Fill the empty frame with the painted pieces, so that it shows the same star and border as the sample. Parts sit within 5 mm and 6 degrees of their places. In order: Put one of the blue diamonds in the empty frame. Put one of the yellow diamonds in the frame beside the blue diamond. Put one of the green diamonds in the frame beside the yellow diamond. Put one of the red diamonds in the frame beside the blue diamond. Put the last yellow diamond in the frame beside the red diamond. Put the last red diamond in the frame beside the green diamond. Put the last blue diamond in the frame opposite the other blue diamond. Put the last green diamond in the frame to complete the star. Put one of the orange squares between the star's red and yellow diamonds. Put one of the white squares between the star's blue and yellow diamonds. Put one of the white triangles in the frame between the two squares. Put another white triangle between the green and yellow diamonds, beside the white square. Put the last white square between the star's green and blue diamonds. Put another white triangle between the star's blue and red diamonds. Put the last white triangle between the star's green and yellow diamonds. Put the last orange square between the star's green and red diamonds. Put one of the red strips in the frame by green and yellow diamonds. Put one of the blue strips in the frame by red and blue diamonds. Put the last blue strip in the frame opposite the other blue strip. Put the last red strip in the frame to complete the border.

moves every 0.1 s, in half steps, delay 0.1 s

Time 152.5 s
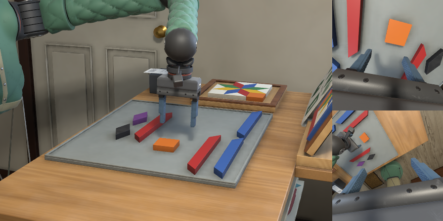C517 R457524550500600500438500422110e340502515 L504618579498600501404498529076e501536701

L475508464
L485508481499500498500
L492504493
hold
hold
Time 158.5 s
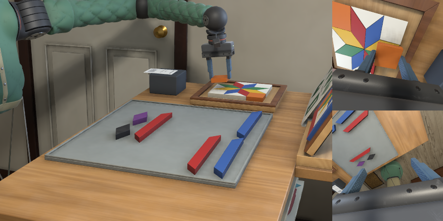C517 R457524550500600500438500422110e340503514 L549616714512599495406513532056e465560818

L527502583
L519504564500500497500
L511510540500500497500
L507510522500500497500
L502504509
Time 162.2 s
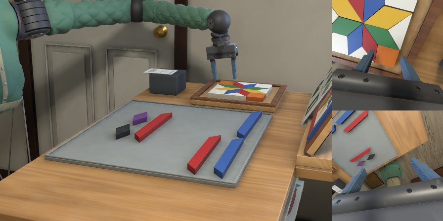C517 R458524550500600500438500422110e340503514 L551618723514599495407515532064e462562821

Re516504505 L445488409501502504500e543472457
L442492406
L441492404502500503500
L439496405501500504500
L441496407501500504500e549468439
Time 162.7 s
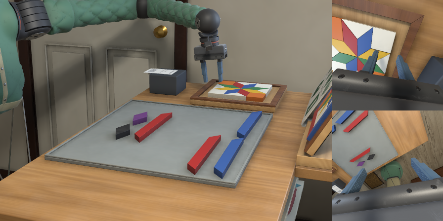C517 R458524550500600500438500422110e340503514 L537617698511599497406511533045e472556810

L439496405501502504500e550462434
L441496404501502504500
L441494404501500504500
L443496407501500504500
L443496407e546468416
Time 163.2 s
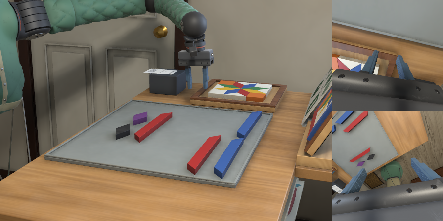C517 R458524550500600500438500422110e340503515 L522617673507600498406507534045e484548793

L442496406501502504500
L442494406
L441496407501500504500e541476403
L441494407501500504500e537474398
L443494407501502504500e534480397
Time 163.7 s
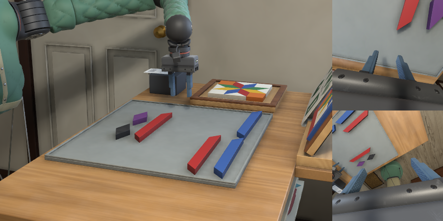C517 R458524550500600500438500422110e340502515 L507616647504600499406504535045e494539769

L445496413e530488401
L451496424500500503500e524490413
L463496443500500503500e516492429
L474496460500500503500e511494446
L482496473
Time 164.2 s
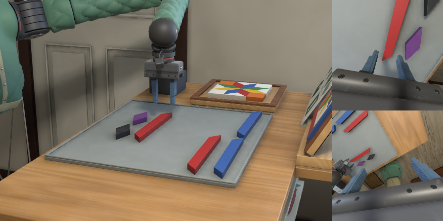C517 R458524550500600500438500422110e340502515 L495616627501600500406501535045e499536751

hold
L495496496
hold
hold
L493504488
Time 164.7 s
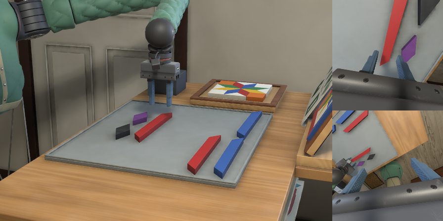C517 R458524550500600500438500422110e340502515 L494616625500600500406500535045e499535749

L488510474
L479516453
L475518438e513506422
L476518443e510504429
L483520465498502501500e506510449
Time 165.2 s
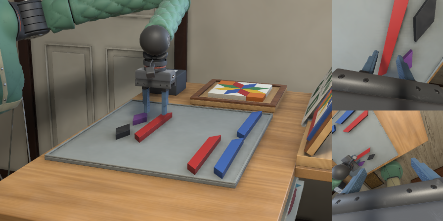C517 R458524549500600500438500422110e340502515 L489621613500600500406500535045e501536736

L491524485
L496524498
L498518501
L497512500
L497506500
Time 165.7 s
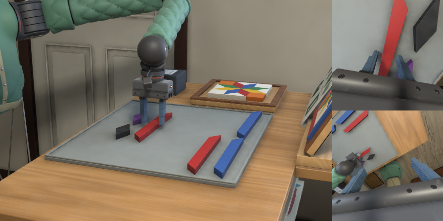C517 R458524550500600500438500422110e340502515 L488627611500600499407500536045e502538733

L497502500
hold
L497496500500500500473
hold
hold
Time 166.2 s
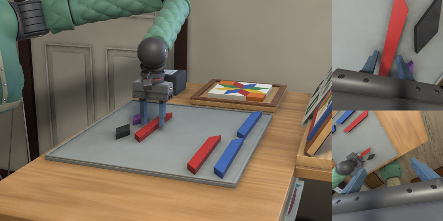C517 R458524550500600500438500422110e340502515 L488628611499600499407500536041e502539733

hold
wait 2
L497488500
L498476501
L505458506
L514446515
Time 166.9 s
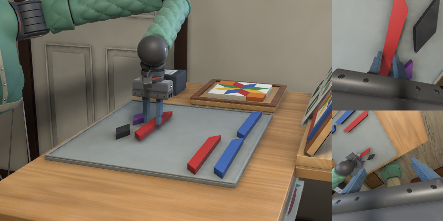C517 R458524550500600500438500422110e340502515 L488625611499600499407500536026e502537734

L537448532501498502500e495490526
L558458549502498503500e493492541
L575474561501500504500e494506551
L579486566501500504500e495518552
L583494567502500503500e495524549
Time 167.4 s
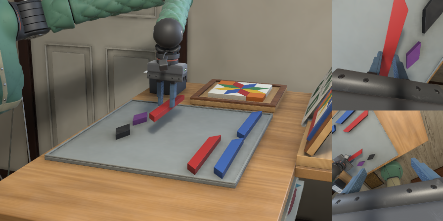C517 R458524550500600500438500422110e340502515 L503615623497600500407497535026e499536749

L579496566502500503500e495520539
L580496567504498505500e494516535
L580494567502498503500e495516529
L583496567502500503500e495516526
L580496567501500504500e496514521
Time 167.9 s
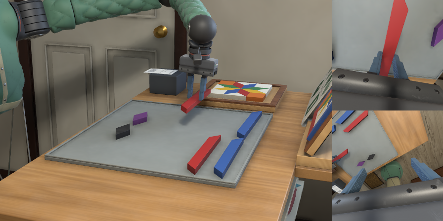C517 R458524550500600500438500422110e340502515 L525615641492600502406492534026e497540762

L581496566501500504500e498516514
L579496566502500503500e499514511
L579496566502498503500e501514504
L583496567502498503500e500508503
L579496566502500503500
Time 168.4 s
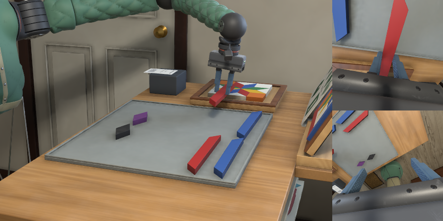C517 R458524550500600500438500422110e340502515 L548615659487599503407487534026e495543769

L579494566502500503500
L580494567502500503500
L579496566502500503500e508506478
L579496566502498503500e512506470
L580494564502498503500e513506465
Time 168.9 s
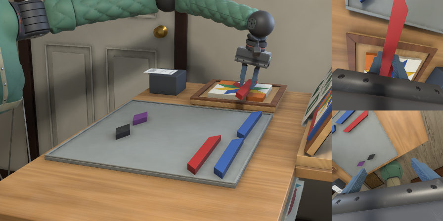C517 R458524550500600500438500422110e340502515 L570615677483598504407483533026e495545769

L577498564502500503500e515508458
L575500561502500503500e518512451
L563504552e519514450
L547508542501500502500
L530510525501500502500
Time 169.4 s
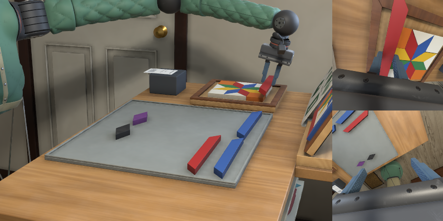C517 R458524550500600500438500422110e340502514 L590616693479598505408479532026e497547763

L514510512
hold
L497498502
hold
hold
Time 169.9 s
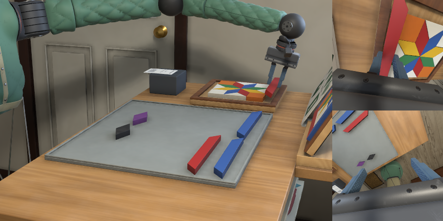C517 R458524550500600500438500422110e340502514 L593619696479598506408478532026e498548762

L498504501502500499500
L498512501
L498514501
L496508501
L493504501
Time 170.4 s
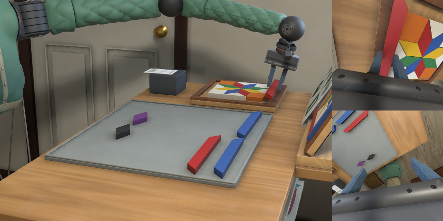C517 R458524550500600500438500422110e340502514 L593621696479598506408478532026e498549762

L491502502
L494500502
L496500501
L497502500
L497504500
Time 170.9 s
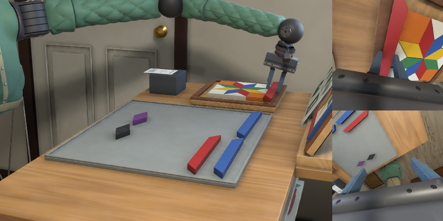C517 R458524550500600500438500422110e340502514 L593623697479598507408478532026e498550762

L497504500
hold
hold
L499498498
L499496498
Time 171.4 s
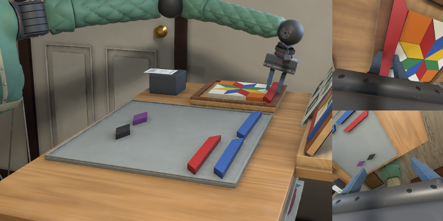C517 R458524550500600500438500422110e340502515 L593624697479597507408478532026e498550762

hold
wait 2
L497498500
L496500498
L496500495
hold
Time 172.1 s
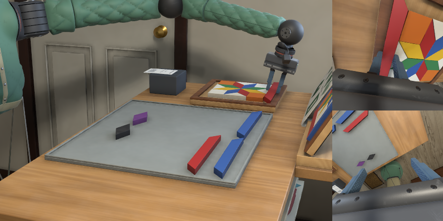C517 R458524550500600500438500422110e340502514 L592624696479598507408478532026e498550762

L498498497498500501500
hold
L499496498497500500500
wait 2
L498496497497500500510
L498496497497500500508
hold
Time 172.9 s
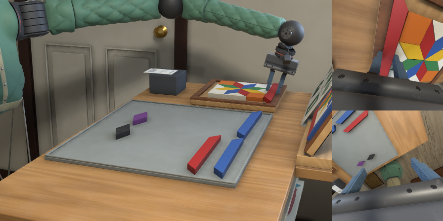C517 R458524550500600500438500422110e340502514 L592625696478597506408477532026e498551762

hold
hold
hold
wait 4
L497494502
hold
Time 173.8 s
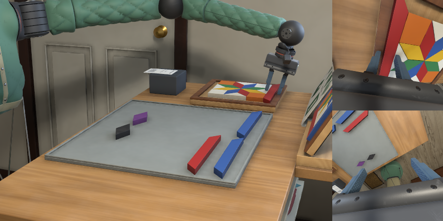C517 R458524550500600500438500422110e340502514 L593625696478597505408478533034e498551762

hold
hold
L496486498
L495476496e506494475
L488468481500500497500
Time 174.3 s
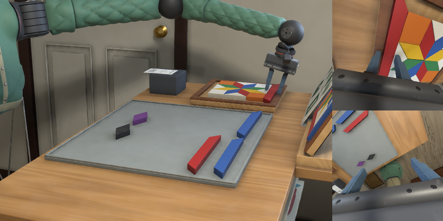C517 R458524550500600500438500422110e340502514 L593624696478597505408477533034e498551762

L479466460
L470472435499500496500
L462480415498500494511e511496461
L459488408498502491500e509492460
L457492402497502490500e513492452
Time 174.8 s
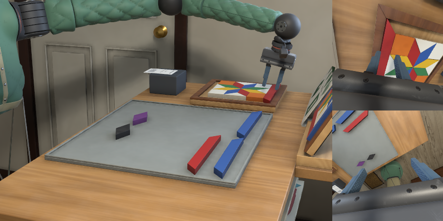C517 R458524550500600500438500422110e340502514 L586617681482598504407482533034e499546759

L457494402497500490500e514498449
L456492400495500491500e514498446
L457492402497502492500e513498442
L458494403498502491500e512496437
L458496403497502490500
